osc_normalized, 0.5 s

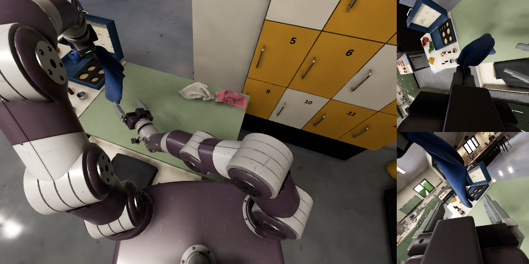R 484 296 471, 80 60 2, 53 -68 -50, 94. L 540 374 676, 46 34 -82, -65 -50 -57, 8. Base. Head 0 60. Camera 9 2 1062, 50 0 -87, 0 -100 0

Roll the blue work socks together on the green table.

[0.000, 0.000, 0.000, 0.000, 0.000, 0.000, -1.00, 0.011, 0.012, 0.339, 0.145, -0.187, -0.002, 0.89, 0.000, 0.000, 0.000, 0.000, 0.000]
